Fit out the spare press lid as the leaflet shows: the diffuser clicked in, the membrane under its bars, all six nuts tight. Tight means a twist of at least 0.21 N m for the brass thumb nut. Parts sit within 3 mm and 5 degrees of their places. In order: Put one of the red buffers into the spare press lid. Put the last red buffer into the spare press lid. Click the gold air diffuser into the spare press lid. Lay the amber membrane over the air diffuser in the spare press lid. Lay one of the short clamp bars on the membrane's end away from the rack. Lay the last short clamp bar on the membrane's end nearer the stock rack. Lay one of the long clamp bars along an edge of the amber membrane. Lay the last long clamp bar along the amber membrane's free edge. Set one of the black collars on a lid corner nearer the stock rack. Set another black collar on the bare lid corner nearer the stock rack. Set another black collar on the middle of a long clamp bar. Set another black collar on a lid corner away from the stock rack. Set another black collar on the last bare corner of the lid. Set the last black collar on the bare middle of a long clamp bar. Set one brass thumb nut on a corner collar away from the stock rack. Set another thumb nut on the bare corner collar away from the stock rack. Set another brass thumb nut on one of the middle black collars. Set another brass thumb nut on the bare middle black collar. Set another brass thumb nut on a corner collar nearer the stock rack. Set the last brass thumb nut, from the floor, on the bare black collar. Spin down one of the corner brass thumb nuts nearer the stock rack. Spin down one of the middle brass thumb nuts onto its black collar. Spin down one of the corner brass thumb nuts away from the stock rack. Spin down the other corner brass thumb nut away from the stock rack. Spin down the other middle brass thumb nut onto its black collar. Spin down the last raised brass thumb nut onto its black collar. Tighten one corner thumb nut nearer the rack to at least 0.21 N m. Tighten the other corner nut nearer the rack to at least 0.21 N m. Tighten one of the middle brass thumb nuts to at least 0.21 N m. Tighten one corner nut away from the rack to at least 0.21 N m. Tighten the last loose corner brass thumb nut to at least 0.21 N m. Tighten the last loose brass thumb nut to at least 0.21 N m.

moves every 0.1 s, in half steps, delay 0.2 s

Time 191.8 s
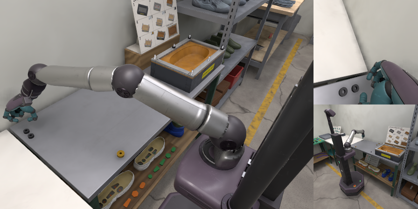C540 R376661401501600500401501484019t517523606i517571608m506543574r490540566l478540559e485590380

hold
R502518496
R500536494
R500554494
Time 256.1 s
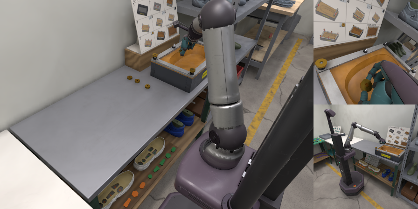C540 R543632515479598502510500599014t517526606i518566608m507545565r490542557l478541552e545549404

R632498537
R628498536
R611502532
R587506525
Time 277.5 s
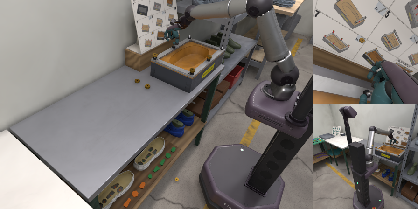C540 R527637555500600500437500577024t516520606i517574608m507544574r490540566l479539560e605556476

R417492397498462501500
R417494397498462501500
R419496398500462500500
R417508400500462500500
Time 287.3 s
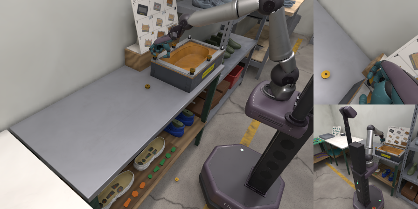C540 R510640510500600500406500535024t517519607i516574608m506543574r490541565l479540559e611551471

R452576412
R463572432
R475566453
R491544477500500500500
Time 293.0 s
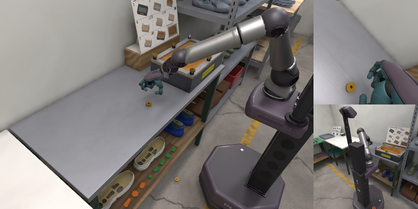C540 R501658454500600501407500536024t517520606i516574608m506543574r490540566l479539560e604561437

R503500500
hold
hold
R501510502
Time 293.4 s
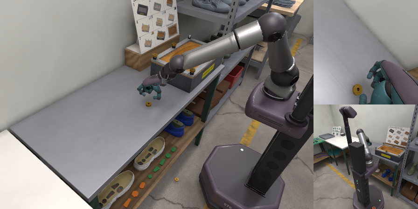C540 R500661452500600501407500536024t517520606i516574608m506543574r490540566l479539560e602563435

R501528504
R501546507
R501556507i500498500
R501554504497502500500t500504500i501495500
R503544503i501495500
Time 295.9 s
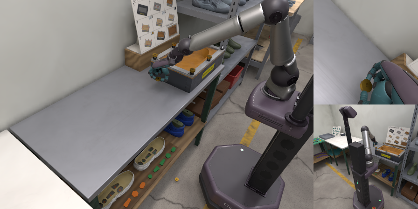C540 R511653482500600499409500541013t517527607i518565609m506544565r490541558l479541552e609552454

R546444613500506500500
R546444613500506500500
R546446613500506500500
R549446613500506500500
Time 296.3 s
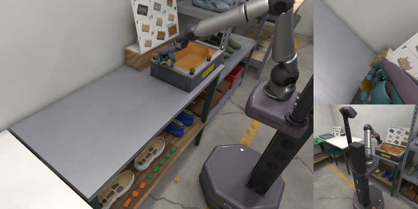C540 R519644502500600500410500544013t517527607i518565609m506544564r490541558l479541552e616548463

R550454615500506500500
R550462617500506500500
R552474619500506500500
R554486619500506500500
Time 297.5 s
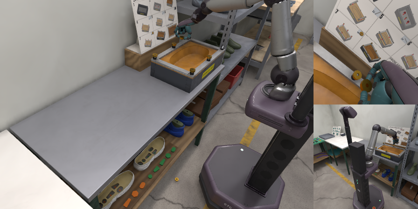C540 R546632565500600500416500554013t517527607i518565609m506544564r490541558l479541552e625548490

R559500618501506502500
R559500618501506502500e497538568
R551502603
R541506586500504500500
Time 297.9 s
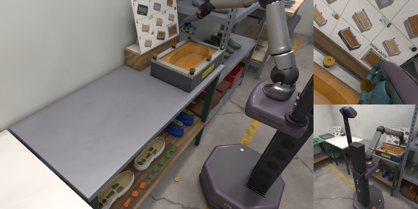C540 R556632586500600500418500557013t517527607i518565609m506544564r490541558l479541552e626553502

R530506556
R516504528
hold
hold
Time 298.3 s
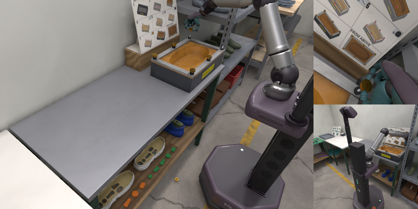C540 R564633602500600500419500559013t517527607i518565609m506544564r490541558l479541552e626559512

hold
hold
hold
R500498497
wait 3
R500512500
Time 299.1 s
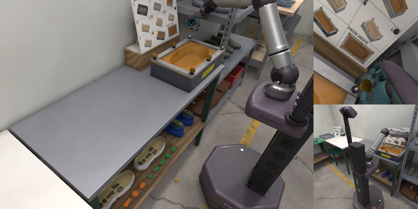C540 R565633603500600500419500559013t517527607i518565609m506544564r490541558l479541552e626560512

R498526501
R498534501
R500532500
R502520499
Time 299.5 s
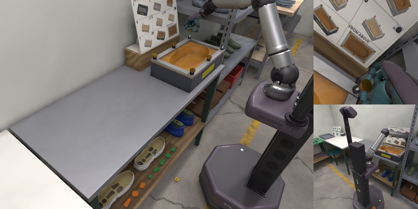C540 R564636604500600500419500559013t517527607i518565609m506544564r490541558l479541552e625560513

hold
hold
hold
hold
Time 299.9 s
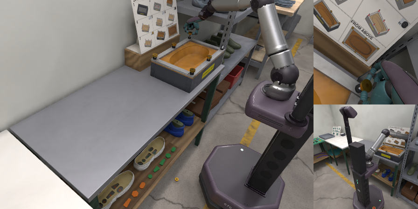C540 R564640604500600500419500559013t517527607i518565609m506544564r490541558l479541552e625562514

R500502500
R500504500
R500508500
R502510499
R502512499
R500514497
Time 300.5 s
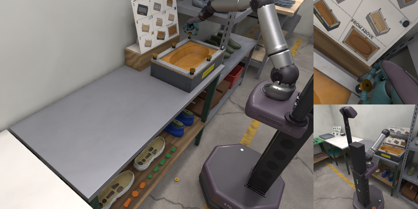C540 R564641604500600500419500559013t517527607i518565609m506544564r490541558l479541552e625562515

R502514499
R502512499
R502508499
hold
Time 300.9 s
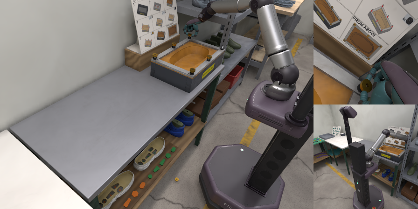C540 R564643604500600500419500559013t517527607i518565609m506544564r490541558l479541552e625562515

R502498499
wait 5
R500498500t500501499i500497499
Rt500501500i500499500
R500496500t500498500i500502500
R500492497t500499500i500501500
R496478483t500497500i500503500
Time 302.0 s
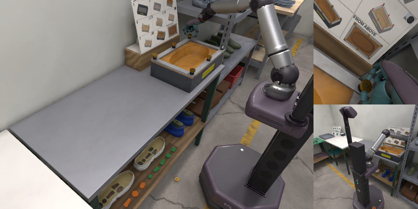C540 R564643604500600500419500559014t517526607i518565609m506544564r490541558l479541552e625563515

R492464462500496500500t499496500i499506500m500500501
R484464429500492500500t499493500i499507499m500499505r500500503l500499502
R475476400500488500500t499497499m500500506r500500504l501497503
R470486381500486500500t500499499m500500506r500499503l500499505
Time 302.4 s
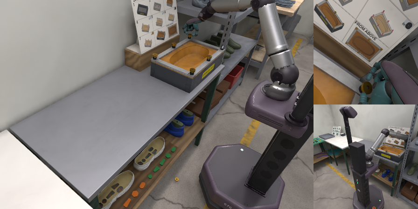C540 R563640600500600500418500558021t517522607i517571609m506544565r490541558l479541552e625561513

R469490374500486500500m500500505r500500502l500500504
R469490374500486500500r500500502
R468492373500486500500r500500502l501500502
R469492374499486498500r500500502
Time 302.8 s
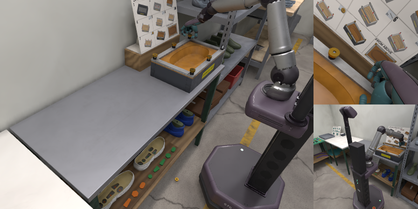C540 R557637580500600500414500551024t516519606i517574608m506544573r490541562l478539557e628552502

R469492374499484498500r500500502
R469490374500484500500l500500501
R469490374500486500500
R469490374500486500500r500499501
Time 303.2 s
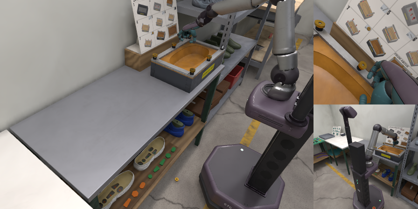C540 R551636558500600500410500543024t516519606i517574608m506544574r490541565l479539559e631546491

R469492374499486498500
R470492376498484501500
R472492374498484501500
R472494374500486500500
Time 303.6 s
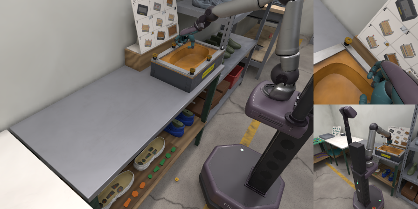C540 R546634535500600500406500535024t516519606i517574608m506544574r490540566l479539560e634543481

R473494373500486500500
R475496375500486500500
R479498373497486500500
R482502374498486501500
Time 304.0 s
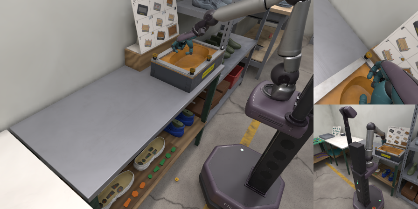C540 R540634513500600501404500526024t516519606i517574608m506544574r490540566l479539560e637541474

R486508373500484500500
R488526378500484500500
R491546384500486500500
R492562392498486501500
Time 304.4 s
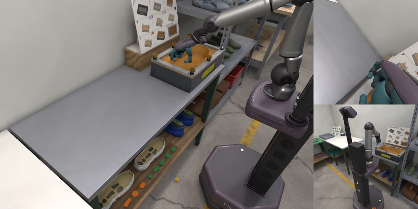C540 R536635490500600500402500517024t516519606i517574608m506544574r490540566l479539560e639540469

R492568399498486501500
R494562413500488500500
R496552430500490500500
R498532457
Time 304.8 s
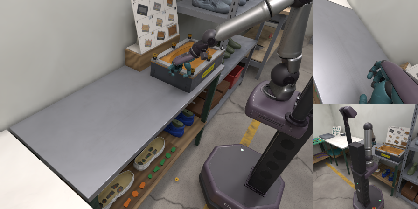C540 R534645471500600500400500509024t516519606i517574608m506544574r490540566l479539560e634541466

hold
hold
hold
hold
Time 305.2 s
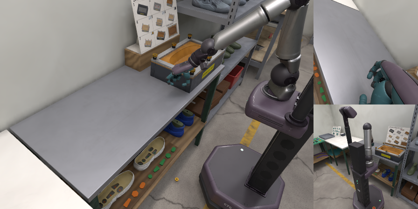C540 R534651464500600500400500506024t516519606i517574608m506544574r490540566l479539560e629542463

hold
R504498502
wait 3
B499500500
B492500500
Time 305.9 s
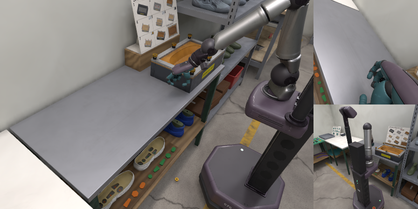C540 R534651464500600500400500506024t516519606i517574608m506544574r490540566l479539560e629542463

B478500500
B463500500
B451500500
B445500500
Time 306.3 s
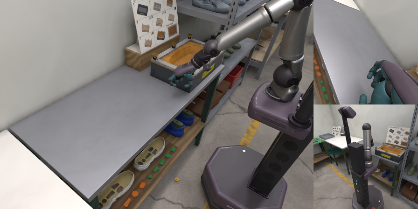C540 R538651461500600500400500506024t516519606i517574608m506544574r490540566l479539560e633542461

B445500500
B449500500
B459500500
B472500500
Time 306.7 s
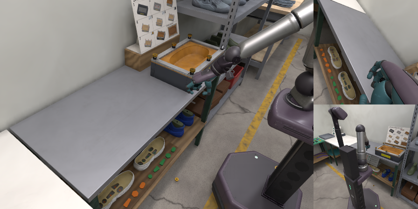C540 R558651447500600500400500506024t516519606i517574608m506544574r490540566l479539560e651542447

B487500500
R498502504
hold
hold
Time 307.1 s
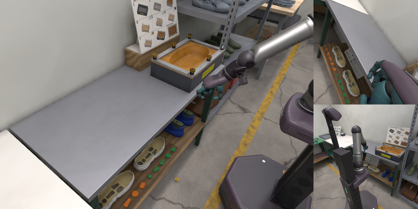C540 R567651440500600500400500506024t516519606i517574608m506544574r490540566l479539560e662542439

hold
hold
hold
hold
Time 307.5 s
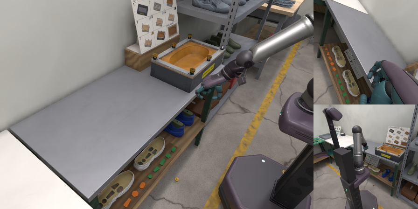C540 R566651441500600500400500506024t516519606i517574608m506544574r490540566l479539560e661542440

hold
R503504500
R503510500e500512500
R503518500e500522500
R503526500e502530499
R501532502e502536499
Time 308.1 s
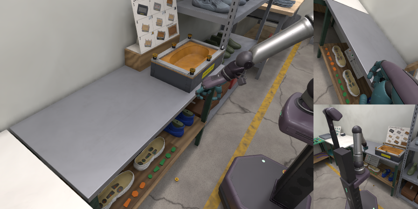C540 R566652441500600500400500506024t516519606i517574608m506544574r490540566l479539560e661543440

R503540500e500544500
R503548500e498550501
R503554500e496552501
R503562500e492554499
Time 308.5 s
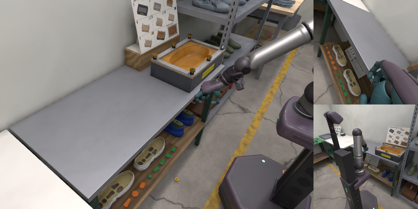C540 R566659441500600500400500506024t516519606i517574608m506544574r490540566l479539560e661549440

R503560500e492554499
R503554500e496552498
R501546502e500550500
R501546502e500550500
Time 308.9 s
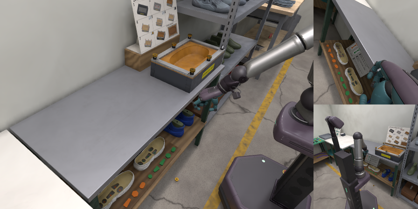C540 R566670441500600500400500506024t516519606i517574608m506544574r490540566l479539560e660558440

R501548502e500550500
R503550500e499550498
R503548500e500550500
R503548500e500550500
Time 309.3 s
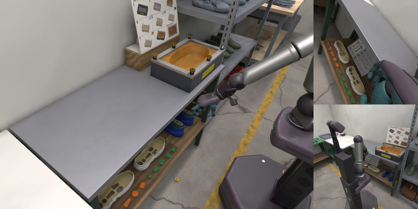C540 R566678441500600500400500506024t516519606i517574608m506544574r490540566l479539560e660567440

R503546500e500550500
R503546500e502550499
R503550500e499550498
R503546500e500550500
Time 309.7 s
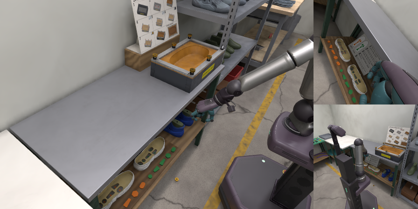C540 R566687441500600500400500506024t516519606i517574608m506544574r490540566l479539560e660576440

R501546502e500550500
R501548502e500550500
R501550502e499552498
R502548499e500552500
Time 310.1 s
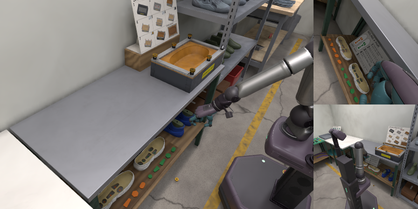C540 R566696441500600500400500506024t516519606i517574608m506544574r490540566l479539560e660585440

R502550499e500552500
R503548500e500552500
R503548500e500550500
R503546500e500550500
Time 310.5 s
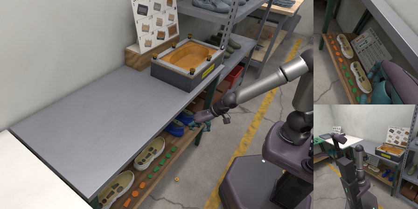C540 R566705441500600500400500506024t516519606i517574608m506544574r490540566l479539560e660594440

R501550502e499550498
R501550502e499552498
R501550502e499552498
R502546499e500550500
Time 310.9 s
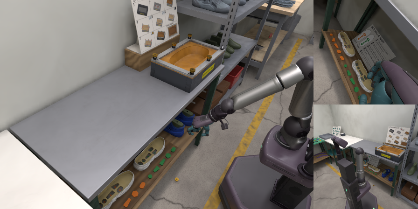C540 R566714441500600500400500506024t516519606i517574608m506544574r490540566l479539560e660603440

R502548499e500550500
R503548500e500550500
R501550502e500550500
R501548502e500550500
